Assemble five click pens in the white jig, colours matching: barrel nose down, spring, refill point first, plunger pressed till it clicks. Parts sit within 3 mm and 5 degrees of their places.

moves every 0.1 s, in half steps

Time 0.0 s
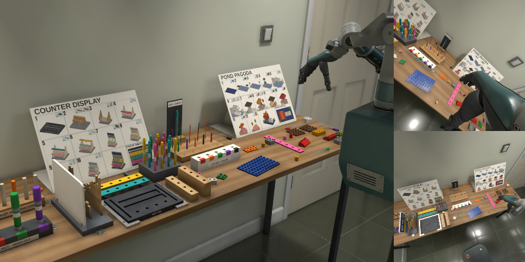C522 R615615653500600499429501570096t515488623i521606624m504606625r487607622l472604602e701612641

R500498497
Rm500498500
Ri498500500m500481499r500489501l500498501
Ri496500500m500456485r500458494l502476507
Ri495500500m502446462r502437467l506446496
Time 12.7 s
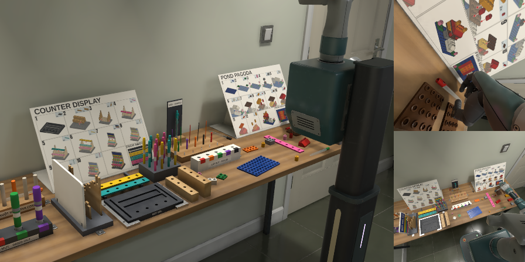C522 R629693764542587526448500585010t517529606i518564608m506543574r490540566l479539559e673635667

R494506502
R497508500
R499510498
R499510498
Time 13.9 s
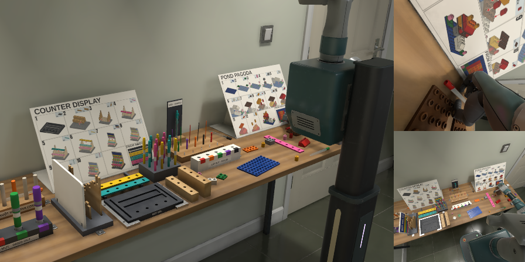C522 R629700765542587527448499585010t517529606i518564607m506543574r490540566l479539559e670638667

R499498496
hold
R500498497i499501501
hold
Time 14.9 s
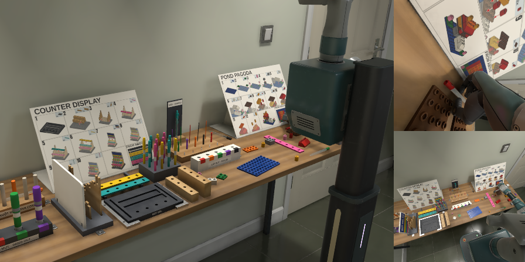C522 R628700764542587526448500585003t517534606i518560608m506543574r490540566l479539559e670638667

Rt500501500
Rt500502500i500495500
Rt500499500i500499500
R500502497t501502498i501497498m500500499r500500499l500500499
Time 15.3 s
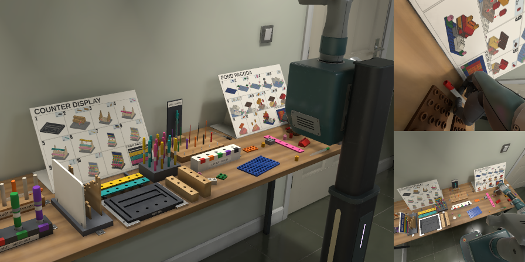C522 R628699764542587526448499585001t517534606i518557608m506543574r490540566l479539559e670638667

Rt501506496i501494496m500500497r500500497l500500497
R500502497t501507496i501493496l501500497
R500502497t501508497i502492497m500500497r500500497
R502504496m500500497r500500497l501501498
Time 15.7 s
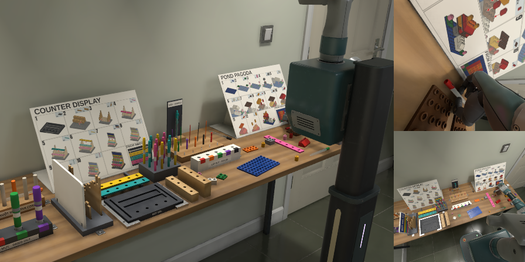C522 R629700765542587526448499585000t518535605i519557607m507543571r490540563l479539557e670638667

Ri501492497m500500497r500500497l500500498
Rt500508496m500500497r500500497l500500498
Rm500500497r500500497l500500498
hold
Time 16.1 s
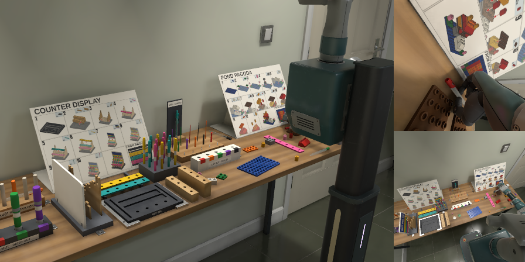C522 R629700764542587527448499585000t517535606i519556607m507544566r491540559l479540553e670638667

Rm500500497r499501498l500501498
hold
hold
R500486497m500501499r500501499l500501499
R498470494
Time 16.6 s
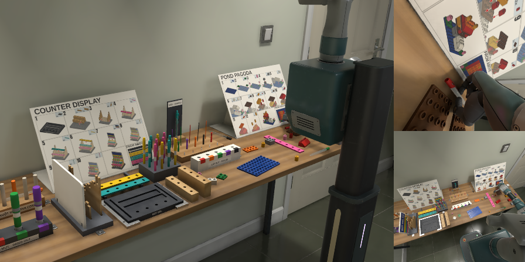C522 R629698764542587526448500585000t517535606i519556608m507544563r490541557l478541552e670638667

R482458478500502500500t501507497m500501499r500501499
R462458456500504503500t501504498i501495498r500501499
R443462440496512512500i501496498r500502499
R436466430495520521500r500501500
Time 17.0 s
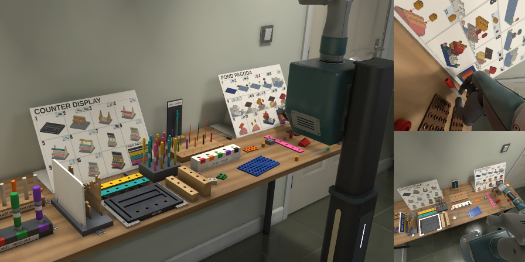C522 R620690754538590522454498589001t518535606i519556608m507545563r490543556l478542551e673637666

R434470427496524525500t500506497i501495497
R435472428501524529500i501494497
R439474431504522529500t500507496i501493496
R441476434506520530500t501508496i501492496r500501499e498526480
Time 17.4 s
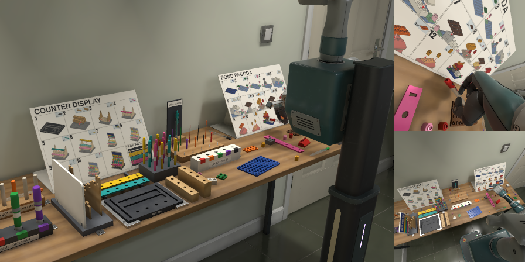C522 R605684739521596518471489595001t518535606i519556608m507545563r490543556l478542551e672642662

R442478435507518531500t501509496i502492495e497526478
R442480435507518531500
R445480439506516533500t500507496i501493496
R446482440507516534500t500504498i500496498
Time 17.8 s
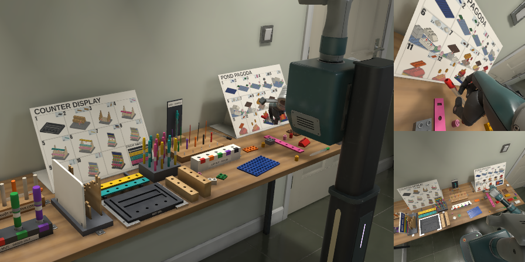C522 R592680726500598522487479597001t518535606i519556608m507545563r490543556l478542551e670649656

R447482439507516534500t500503498
R447482439506514533500t501504498m500500501r500499501
R447484439506514533500e476538463
R447486439506514533500l500500501e474538460
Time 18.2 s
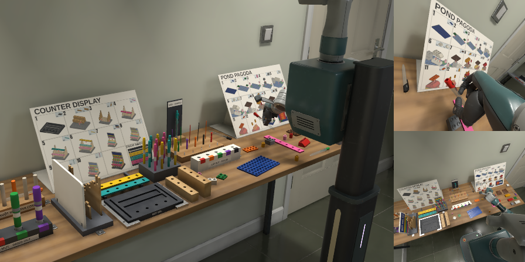C522 R580676713478594527505473596001t518535606i519556608m507545564r490542556l478542551e665659648

R446486440504512534500m500500501e469540456
R445484439505512535500e465542451
R446486438503512535500e463540448
R445486439503512535500e459536446
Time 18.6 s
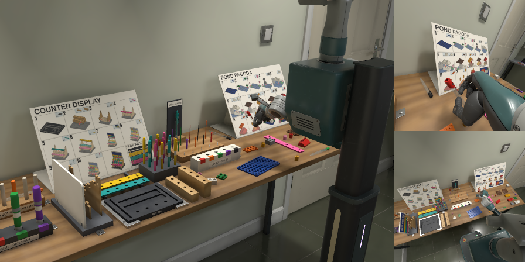C522 R567672701457584532521474594001t518535606i519556608m507545564r490542557l478542552e658668637

R443486437503512535500e457532442
R442486435500512534500e455530439
R442486435500512534500e452526439
R441488434501512536500e452524436
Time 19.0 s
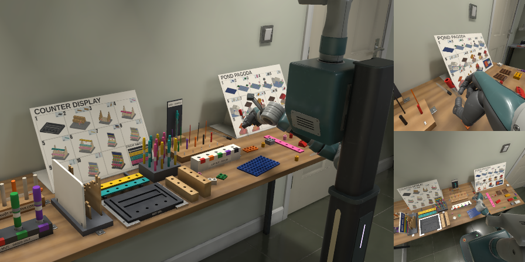C522 R554669687440570538536482591001t518535606i519556608m507545564r490542557l478542552e647674624

R437488432501512536500e458516454
R433486430498510536500e465506488
R431486426498510536500e465500513
R430486425497510534500e456498521
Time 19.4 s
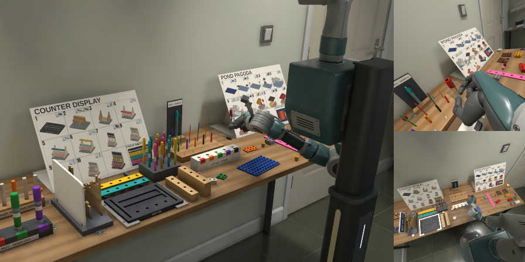C522 R539665672427553543547494588001t518535606i519556608m507545564r490542557l478542552e638676619

R427488421498508526500e443500509
R425490418500506517500e430502481
R424492417500502510500e425502460
R425496418l501500500e426496461
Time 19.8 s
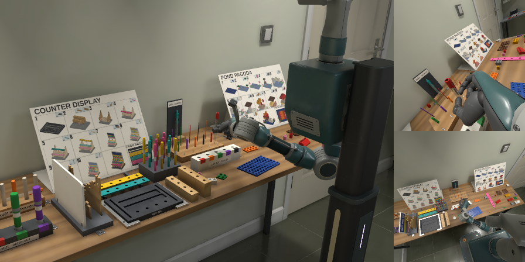C522 R523663655423544545551500586001t518535606i519556608m507545564r490542557l478542552e624677616

R427504421e428488492
R434512427e431482520
R454520449e451484527
R475526471t500505498i500495497m500500499e475488523
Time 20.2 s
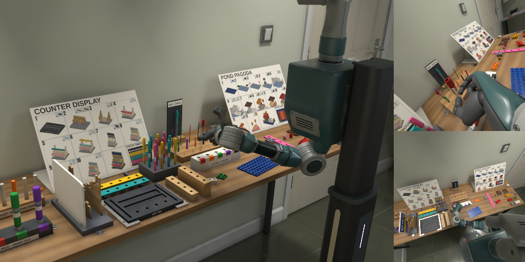C522 R510666642423544546551500586001t518535606i519556608m507545564r490542557l479542552e610674617

R490518485t500504498i500496497l500500499e490494514
Ri501496498
Rl501500500
Rt500504499m500500501l500500501
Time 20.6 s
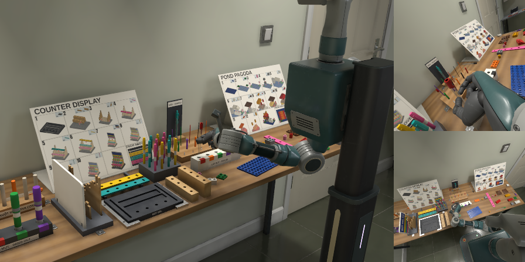C522 R510668641423545545551500586001t518535606i519556608m507545563r490542557l479541551e609673619

hold
hold
R502502499
hold
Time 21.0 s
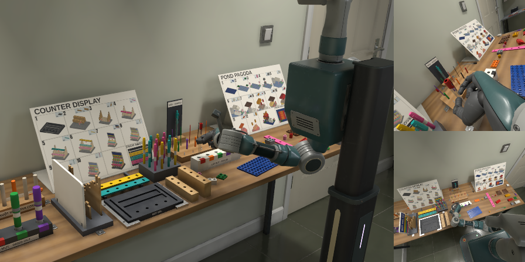C522 R510668641423545545551500586001t517535607i519556608m507545564r490542557l478541552e609673619

hold
R500500500
hold
hold
R499500498496500498500e495498506
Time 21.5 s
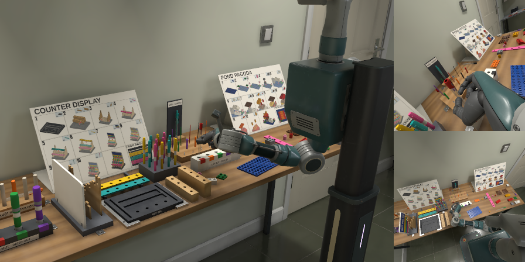C522 R510668642423545545551501586001t517535607i519556608m507545564r490542557l478541552e609673619

R496502498493500497500e489494512
R496506498493500497500e490494514
R498510497493500497500e493494515
R499514498e496496515
